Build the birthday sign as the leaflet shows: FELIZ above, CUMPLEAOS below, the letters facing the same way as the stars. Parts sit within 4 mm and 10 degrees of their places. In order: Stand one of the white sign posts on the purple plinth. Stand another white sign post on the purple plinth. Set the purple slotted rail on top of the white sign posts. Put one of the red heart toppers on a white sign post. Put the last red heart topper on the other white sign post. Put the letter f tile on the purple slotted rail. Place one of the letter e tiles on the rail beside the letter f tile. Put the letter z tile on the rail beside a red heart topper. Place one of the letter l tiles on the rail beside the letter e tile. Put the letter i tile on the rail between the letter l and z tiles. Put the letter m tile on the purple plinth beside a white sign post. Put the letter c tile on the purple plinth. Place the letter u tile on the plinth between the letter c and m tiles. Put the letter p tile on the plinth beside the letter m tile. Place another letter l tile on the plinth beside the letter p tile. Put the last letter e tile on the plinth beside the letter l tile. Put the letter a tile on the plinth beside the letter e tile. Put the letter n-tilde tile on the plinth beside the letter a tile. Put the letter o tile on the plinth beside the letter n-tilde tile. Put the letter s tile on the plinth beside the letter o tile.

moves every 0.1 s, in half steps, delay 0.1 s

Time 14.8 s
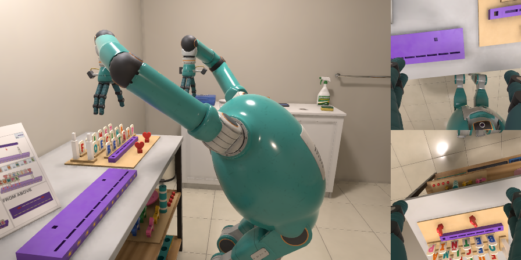C516 R492550569500600500470500405126t500425646i512574647m488574647e528516630 L421549504500600500530500595126t500575645i512426647m488426647e454511440

hold
R500496500 L500496500
R502484500e484502502 L502484500e490504500
R502470500e474498503 L502468500500500502500e484500500
R500458500500500502500e476486501 L500456498e488486502
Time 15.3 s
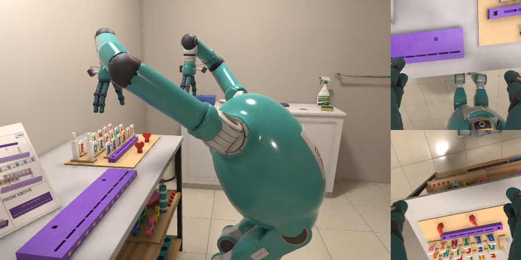C516 R492545569500600500470500405126t500425646i512574647m488574647e525516630 L421544504499600500530500595126t500575645i512426647m488426647e452511440

R502448500e480476496 L502446498e494476506
R504446498e486468494 L504442500e498470508
R502448500e492464494 L502446500500500502500e500466508
R500454500502500502500e496464494 L502452500e504464504
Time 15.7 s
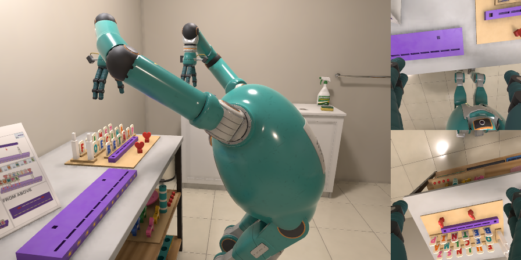C516 R493534569499600500470499404126t500425646i512574647m488574647e522509629 L422533504499600500530500595126t500575645i512426647m488426647e452505442

R502456500e500464494 L502456500e506462504
R502458498e502464496 L502458500e508462504
R502454500e506460494 L502452500e512458504
R502458500e510460494 L500456500e514458504
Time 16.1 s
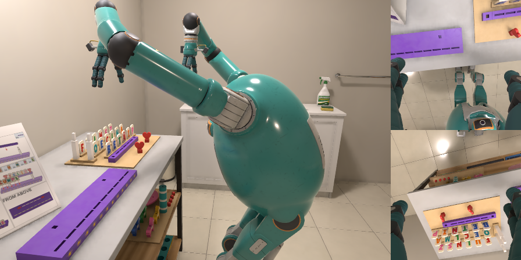C516 R493524569498600500470500405126t500425646i512574647m488574647e523501628 L422522504498600500530500595126t500575645i512426647m488426647e453496443

R502458500e512462494 L500458500500500502500e516458506
R500462500e512466494 L500462500e516464506
R498468500e508472494 L500470500500500500500e514470508
R498476500e506482494 L498478500500500498500e514478510
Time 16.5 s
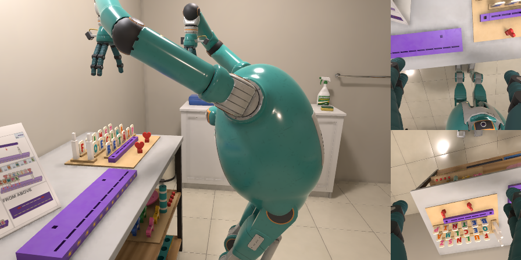C516 R493516569498600500470500404126t500425646i512574647m488574647e525493626 L423514504498600500530500595126t500575645i512426647m488426647e457488444

R496484500500500498500e510484492 L496486500e516480514
R494488502498500498500e518480492 L494492502500500498500e520480514
R492502502498500496500 L492510502500500496500e506498514
R494510502
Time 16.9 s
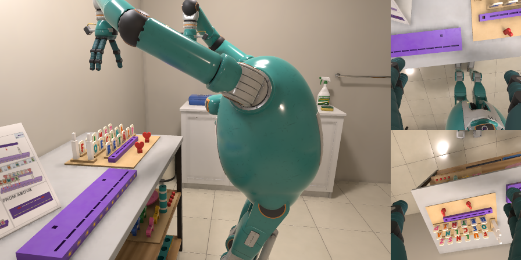C516 R492515569501600499470500405126t500425646i512574647m488574647e527491625 L421514504501600500530500595126t500575645i512426647m488426647e460485447

hold
hold
L504492500500500502500
E497501
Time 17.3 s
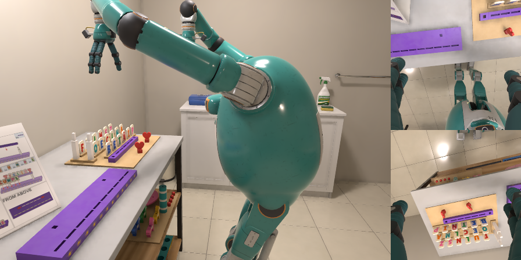C516 R492514569500600499470500404126t500425646i512574647m488574647e527491625 L421514504501600500530500595126t500575645i512426647m488426647e459486448

E482506
E454516
E420527
E389538
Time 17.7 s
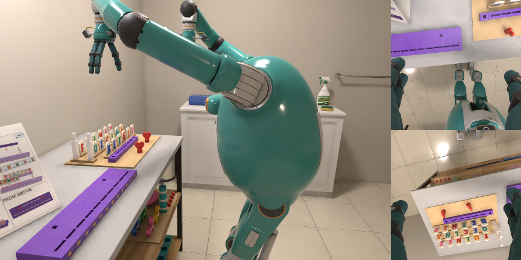C516 R492514569500600499470500404126t500425646i512574647m488574647e527491625 L421514504501600500530500595126t500575645i512426647m488426647e459486448

E367545
L502498499 E358548
E362547
E378541
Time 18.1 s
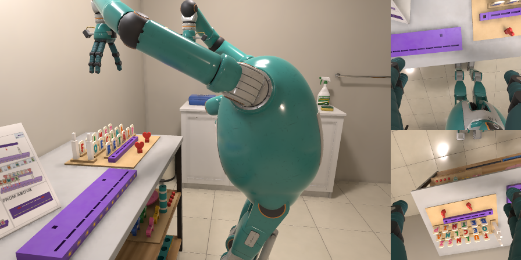C516 R492514569500600499470500404126t500425646i512574647m488574647e527491625 L421514504500600500530500595126t500575645i512426647m488426647e459486447

E406531
E442519
hold
hold
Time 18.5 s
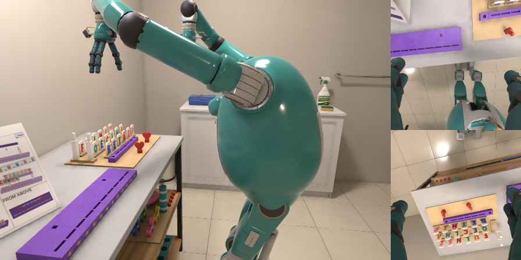C516 R492514569500600499470500404126t500425646i512574647m488574647e527491625 L421513504500600500530500595126t500575645i512426647m488426647e459486447

hold
hold
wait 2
R486510497496512498500t500503500i500497500m500497500e503496499 L509504487
R472520493493524496500t500512500i500489500m500489500e505490498 L519510471e508490453
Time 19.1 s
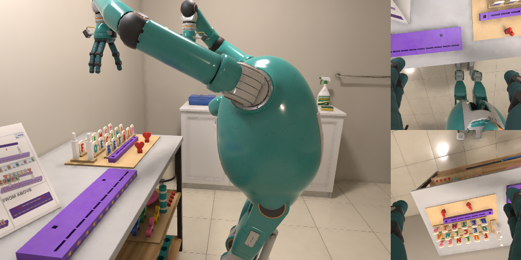C516 R492514569500600499470499405126t500425646i512574647m488574647e527491625 L421514504500600500530500595126t500575645i512426647m488426647e459486446

R465526489490530493500i500488500m500488500e508486497 L531518453e517482426
R463528488489534495500t500510499i500489499m500489499e501494498 L542524439e527480411
R461528489489536495500t500507499i500490499m500490499e494506499 L551526427e533486400
R461532489488536494500t500506500i500489500m500489500 L556532421e533502400
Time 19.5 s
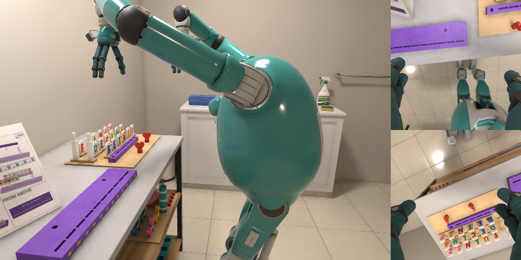C516 R483521566504599490445494417101t500440645i512558647m488558647e527490624 L430519491500600500530500595126t500575645i512426647m488426647e465482428

R461532489488536494500t500506500i500488500m500488500 L557534419e535514401
R461528489489534495500t500506500i500487500m500487500 L557532419e542516405
R462532490489534495500t500508500i500488500m500488500 L557534419
R462528490489534495500t500508500i500488500m500488500 L557530419
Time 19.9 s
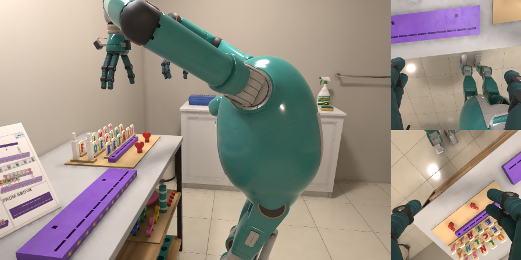C516 R474528564505598480425491435078t500447645i512543646m488543646e523493624 L443526473500600500530500595126t500575645i512426647m488426647e473485407

R462532492488536494500t500509500i500488500m500488500 L557534419
R461530489488536494500t500509500i500488500m500488500 L554534420
R461530489489536495500t500509500i500495500m500495500 L556532421
R461530489489534495500t500510500i500496500m500496500 L556532421
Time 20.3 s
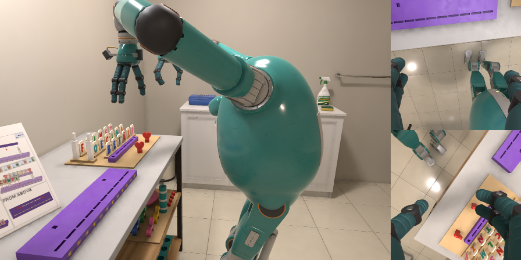C516 R467534562504596472411491455057t500457646i512531647m488531647e520497623 L453533457500600500530500595126t500575645i512426647m488426647e487491389

R462530490489534495500t500512500 L551528425
R462530490488536494500t500502500i500497500m500497500 L544526435
R462532490488536494500t500509498i500490498m500490498 L533520452
R461532489489536495500t500502500i500499500m500499500 L523514469
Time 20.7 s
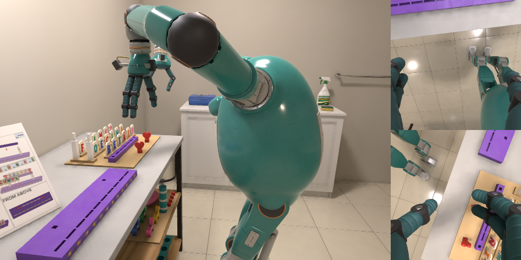C516 R459540559500593463402493481045t500466646i512528647m488528647e518502623 L464539442500600500530500595126t500575645i512426647m488426647e503495379

R461532489489534495500t500512498i500493499m500493499 L511506483
R462530490489534495500t500501501i500504501m500504501
R462530490488536494500
R463532488489536495500
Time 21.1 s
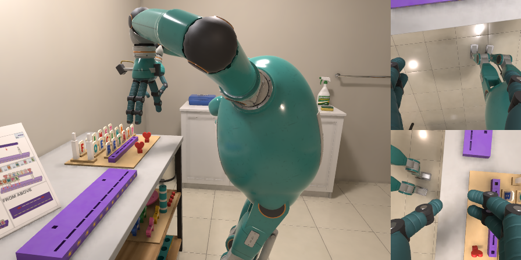C516 R450547557494590456400497507034t500473645i512524646m488524646e515506622 L466540439500600500530500595126t500575645i512426647m488426647e506496377

R462530490490536502500
R465528489492536507500
R467528490493536510500
R467530490492536512500
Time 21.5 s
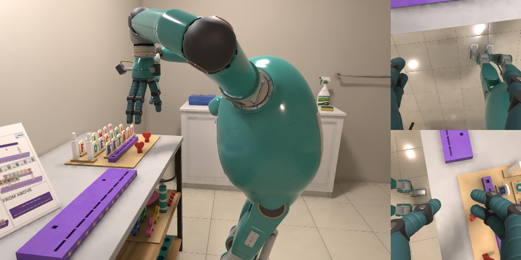C516 R441554554478586453407497537039t500471646i512527647m488527647e515509623 L466540439500600500530500595126t500575645i512426647m488426647e505496377

R465530489492534512500
R465530489492534512500
R465532489492536512500
R465530489494538512500
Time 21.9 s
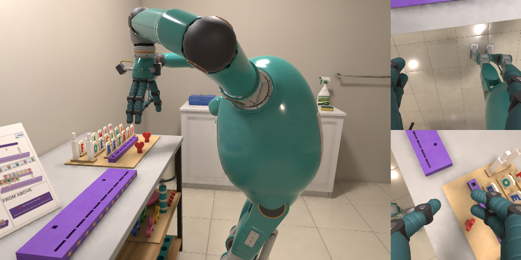C516 R434560552462581456418493557039t500471646i512528647m488528647e515512623 L466540439500600500530500595126t500575645i512426647m488426647e505496377

R466530487494536512500
R466530487492536512500
R466532487492536512500e480510486
R465528489492536512500
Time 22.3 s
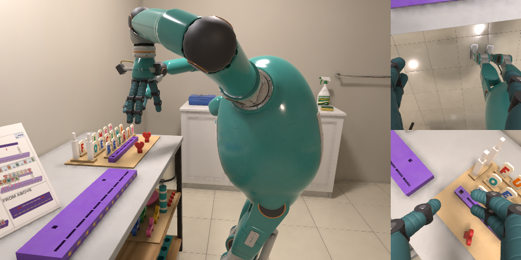C516 R426566549445575464437491577039t500471646i512528647m488528647e512513621 L466540439500600500530500595126t500575645i512426647m488426647e505496377

R464528486492536512500
R463528488492538512500
R463530488492538512500
R465530489492536512500
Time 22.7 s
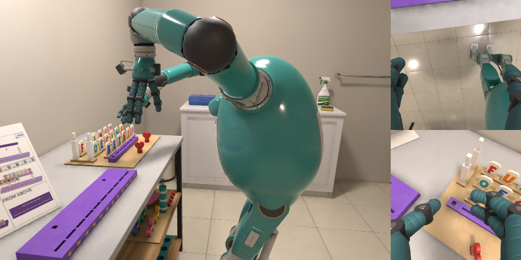C516 R418573546431568476461492592039t500471646i512528647m488528647e506522615 L466540439500600500530500595126t500575645i512426647m488426647e505496377

R464530486493536514500
R464530486494536512500e475578456
R466530487492536512500e481594450
R465532489492536512500e484596443
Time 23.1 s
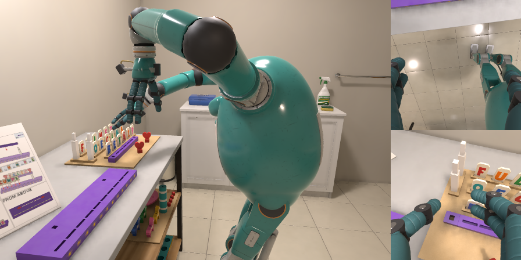C516 R410579544421561492486495599039t500471646i512528647m488528647e501538606 L466540439500600500530500595126t500575645i512426647m488426647e505496377

R464532491492536512500e485586436
R462532490495534511500e488574431
R458536490496522507500e493564434
R454538493e498552443
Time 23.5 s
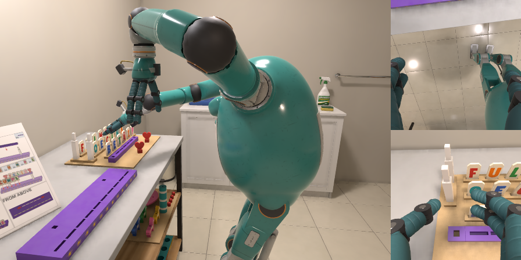C516 R402586542417555509511500599039t500471646i512528647m488528647e498554592 L466540439500600500530500595126t500575645i512426647m488426647e505496377

R458534499e500540455
R468524502e502528465
R481514502e501516480
Re501506494
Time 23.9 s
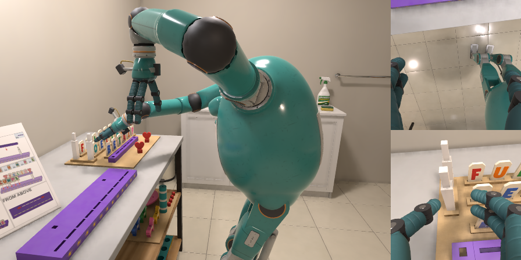C516 R394592542417555511513501599039t500471646i512528647m488528647e498560585 L466540439500600500530500595126t500575645i512426647m488426647e505496377

hold
hold
R493506492e500508482
R484516483501500498500e498516465
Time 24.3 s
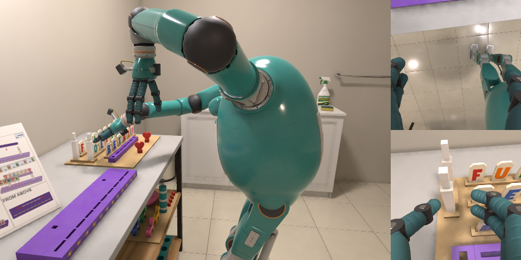C516 R393592542417554510513501599039t500471646i512528647m488528647e498561583 L466540439500600500530500595126t500575645i512426647m488426647e505496377

R476522481e494510459
R471524490
R470516498
R477516502
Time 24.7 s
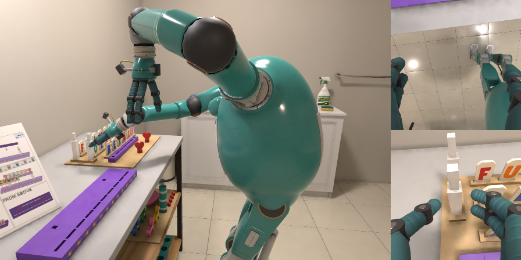C516 R387596539417555511513500599039t500471646i512528647m488528647e496562575 L466540439500600500530500595126t500575645i512426647m488426647e505496377

R487508500
hold
R500502500
hold
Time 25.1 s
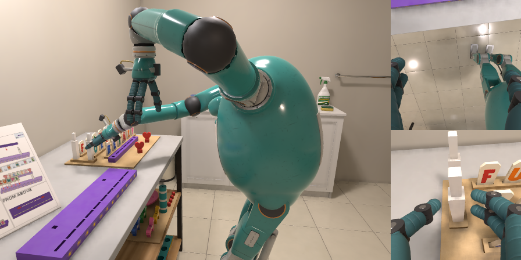C516 R385598539417555511513500599039t500471646i512528647m488528647e496561573 L466540439500600500530500595126t500575645i512426647m488426647e505496377

hold
hold
R497502501t500505500i500495500m500495500
R495504502
R495502502t500505500i500495500m500495500
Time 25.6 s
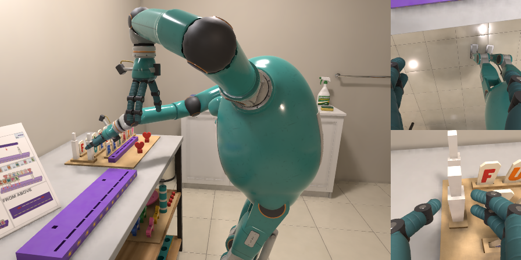C516 R385599539417555511513500599035t500473646i512526647m488526647e496561573 L466540439500600500530500595126t500575645i512426647m488426647e505496377

R497500501t500505500i500495500m500495500
Rt500505500i500495500m500495500
Rt500505500i500495500m500495500
Rt500505500i500495500m500495500
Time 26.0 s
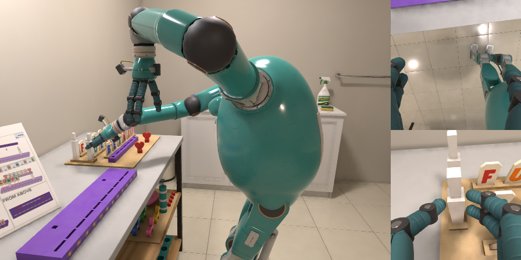C516 R384599539417555511513500599023t500480646i512520647m488520647e496561572 L466540439500600500530500595126t500575645i512426647m488426647e505496377

Rt500505500i500495500m500495500
Rt500503500i500495500m500495500
Rt500503499i500498499m500498499
R500498500t500507497i500496498m500495498
